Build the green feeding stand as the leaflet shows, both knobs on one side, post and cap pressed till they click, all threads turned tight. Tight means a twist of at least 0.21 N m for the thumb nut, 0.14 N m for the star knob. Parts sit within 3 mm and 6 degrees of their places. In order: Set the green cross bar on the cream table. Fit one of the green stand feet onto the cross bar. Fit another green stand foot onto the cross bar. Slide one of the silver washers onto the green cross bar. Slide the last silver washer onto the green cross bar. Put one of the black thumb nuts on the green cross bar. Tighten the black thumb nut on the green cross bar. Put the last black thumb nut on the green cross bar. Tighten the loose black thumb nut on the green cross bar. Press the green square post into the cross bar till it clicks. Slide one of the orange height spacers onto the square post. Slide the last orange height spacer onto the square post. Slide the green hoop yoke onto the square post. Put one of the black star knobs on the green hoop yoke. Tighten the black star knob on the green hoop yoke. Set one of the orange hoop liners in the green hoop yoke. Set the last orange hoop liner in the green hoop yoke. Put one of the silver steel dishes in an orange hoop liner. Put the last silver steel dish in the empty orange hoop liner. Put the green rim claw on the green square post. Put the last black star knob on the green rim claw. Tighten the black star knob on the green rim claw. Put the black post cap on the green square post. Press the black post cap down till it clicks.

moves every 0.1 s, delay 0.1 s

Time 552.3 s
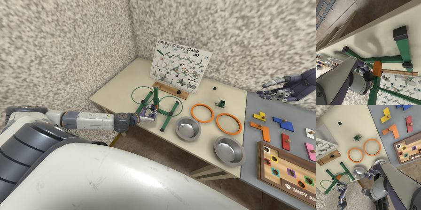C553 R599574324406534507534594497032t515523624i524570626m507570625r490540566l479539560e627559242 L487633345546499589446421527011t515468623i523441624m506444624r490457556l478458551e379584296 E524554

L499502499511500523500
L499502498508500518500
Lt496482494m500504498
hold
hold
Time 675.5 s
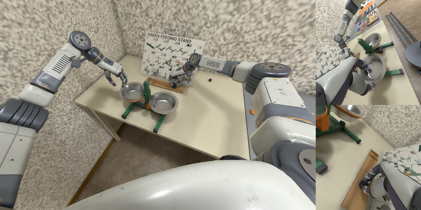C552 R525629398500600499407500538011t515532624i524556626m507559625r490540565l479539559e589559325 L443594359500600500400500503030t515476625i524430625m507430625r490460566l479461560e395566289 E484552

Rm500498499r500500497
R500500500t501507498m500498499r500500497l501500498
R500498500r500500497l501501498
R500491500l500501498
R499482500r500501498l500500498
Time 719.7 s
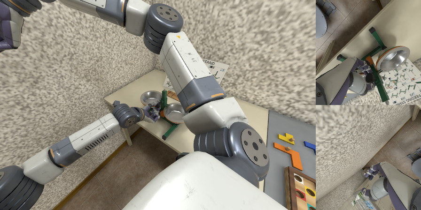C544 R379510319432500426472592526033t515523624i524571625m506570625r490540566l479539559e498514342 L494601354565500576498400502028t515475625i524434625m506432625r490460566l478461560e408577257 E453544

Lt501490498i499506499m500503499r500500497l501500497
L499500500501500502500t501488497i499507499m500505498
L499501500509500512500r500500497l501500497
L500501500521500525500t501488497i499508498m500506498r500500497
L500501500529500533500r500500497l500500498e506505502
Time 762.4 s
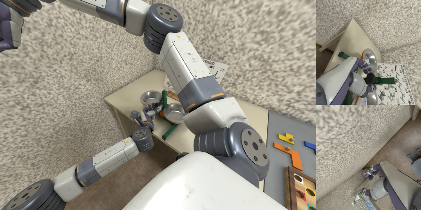C544 R379510319432500426472592526033t515523624i524571625m506570625r490540566l479539559e498514342 L494602354565497576568456441044t516483624i524424626m506424625r490459562l479460556e416594253 E453544

L486500484499500500500r500500502l500500502e484505487
L484500480i500499500r500500502e481503485
L485500482
L491500489l500500501
hold
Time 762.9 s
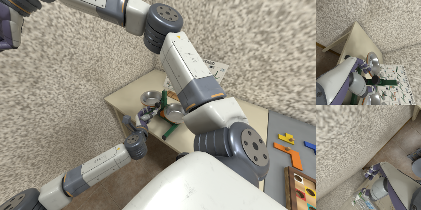C544 R379510319432500426472592526033t515523624i524571625m506570625r490540566l479539559e498514342 L487602346565498576568455442045t515483624i524423626m506423625r490460566l478461559e408596247 E453544

hold
hold
hold
hold
L500476500
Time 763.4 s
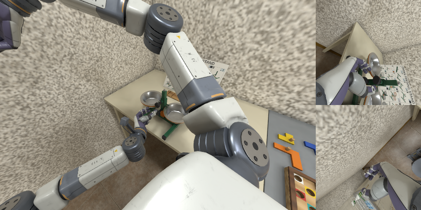C544 R379510319432500426472592526033t515523624i524571625m506570625r490540566l479539559e498514342 L486602346565498576568455442045t515484624i524423626m506423625r490460566l478461559e408596246 E453544

L500452501e489464516
L500443501e487445522
L500446500e488439520
L501467499e494460511
Le498486503
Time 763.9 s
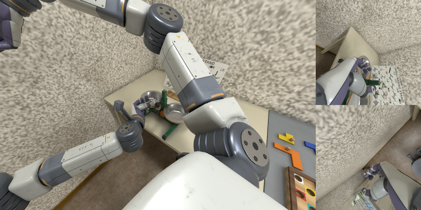C544 R379510319432500426472592526033t515523624i524571625m506570625r490540566l479539559e498513342 L486577346565498576568455441045t515484624i524423626m506423625r490460566l478461559e403571255 E453544

L500499500
hold
hold
hold
B499500497
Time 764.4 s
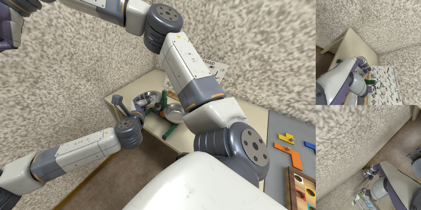C544 R379510319432500426472592526033t515523624i524571625m506570625r490540566l479539559e498514342 L486577346565498576568455442045t515484624i524423626m506423625r490460566l478461559e403571255 E453544

B498499488
B496499475
B493500462
B490499450
B488498441
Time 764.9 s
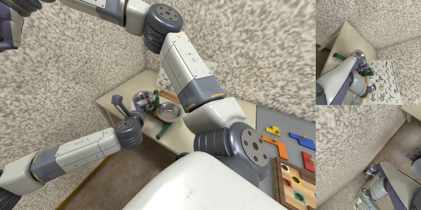C544 R379511319432500426472592526033t515523624i524571625m506570625r490540566l479539559e499514342 L486577346565498576567455441045t515484624i524423626m506423625r490460566l478461559e403571255 E453544

B487498434
B486497429
B486495425
B486494425
B487495428
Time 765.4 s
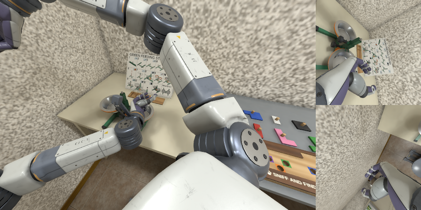C544 R379510319432500426472592526033t515523624i524571625m506570625r490540566l479539559e498514342 L486577346565498576568455442045t515484624i524423626m506423625r490460566l478461559e403571255 E453544

B488495434
B490494439
L498500499 B492494448
B494495459
B496497471
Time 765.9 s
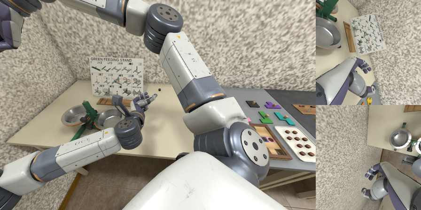C544 R379510319432500426471592526033t515523624i524571625m506570625r490540566l479539559e498514342 L486577346565498576568455442045t515484624i524423626m506423625r490460566l478461559e402571255 E453544

B497499484
hold
hold
hold
hold
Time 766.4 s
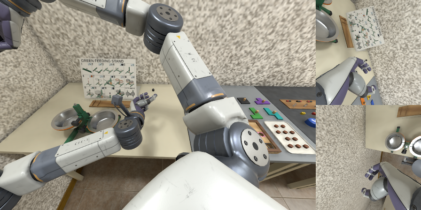C544 R379510319432500426472592526033t515523624i524571625m506570625r490540566l479539559e498514342 L486577346565498576568455442045t515484624i524423626m506423625r490460566l478461559e403571255 E453544

hold
hold
hold
hold
hold
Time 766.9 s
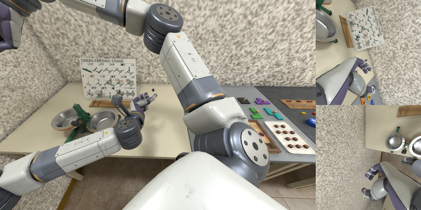C544 R379510319432500426472592526033t515523624i524571625m506570625r490540566l479539559e498514342 L486577346565498576568455441045t515484624i524423626m506423625r490460566l478461559e403571255 E453544

hold
R502498501503499498500t500497500i500502500m501503500
R504498504507499495500
R510502512511498493500
R517508521514497491500m500501500
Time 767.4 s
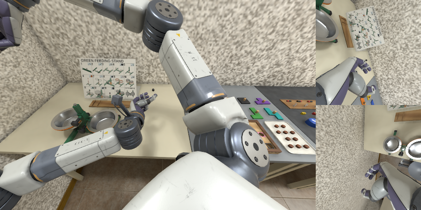C544 R382511322434512426477591534037t515520624i524573626m507573625r490540566l479539559e497511341 L486577346565498576568455441045t515484624i524423626m506423625r490460566l478461559e403571255 E453544

R524515530514497491500
R529522535514498491500e516497505
R531526536512498492500e520499508
R531526535511498493500
R530528534509498493500 L500500499
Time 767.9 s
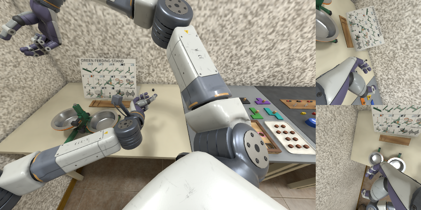C544 R397523340441539429488583555038t515520624i524573626m507573625r490540566l479539559e506510344 L486577346565498576568455441045t515484624i524423626m506423625r490460566l478461559e403571255 E453544

R529529535509498493500
R529529535509498494500e520507508
R529528535508499495500e521506508
R529528534508499495500e520508508
R530529534508499495500e519510508
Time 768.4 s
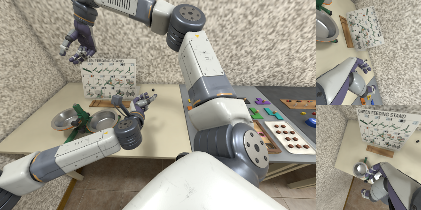C544 R414540359448556435495574567038t515520624i524573626m507573625r490540566l479539559e517515349 L486577346565498576568455441045t515484624i524423626m506423625r490460566l478461559e403571255 E453544

R529530534508499495500e518511507
R529530535507499495500e516511507
R528530534507498495500e515510506
R529531534507498495500e515510505
R529530533507499495500
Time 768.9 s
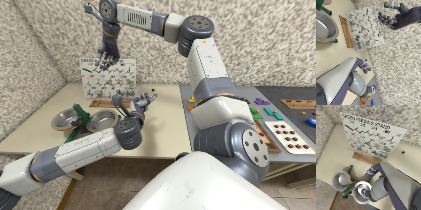C544 R430557378456568442499564576038t515520624i524573626m507573625r490540566l479539559e527521352 L486577346565498576568455441045t515484624i524423626m506423625r490460566l478461559e403572255 E453544

R529530533507499495500
R528531533508499495500
R528531533508499495500
R528531533507499495500e510509502
R528532533507499495500
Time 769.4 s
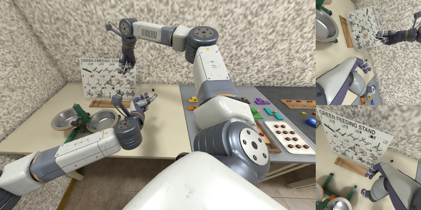C544 R446575397464580451503553585038t515520624i524573626m507573625r490540566l479539559e533528354 L486577346565498576568455442045t515484624i524423626m506423625r490460566l478461559e403571255 E453544

R527531532507499496500
R528532533508499495500
R528532533508499495500
R528533532508499495500
R527533532508499495500e501510502
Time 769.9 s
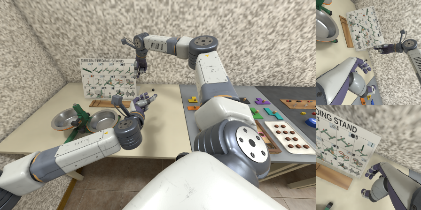C544 R462593416473589462505541591038t515520624i524573626m507573625r490540566l479539559e537535356 L486577346565498576568455442045t515484624i524423626m506423625r490460566l478461559e403571255 E453544

R526533531509498494500
R526533531510498494500
R526535530510499494500
R525535529510499493500
R524535528511498493500
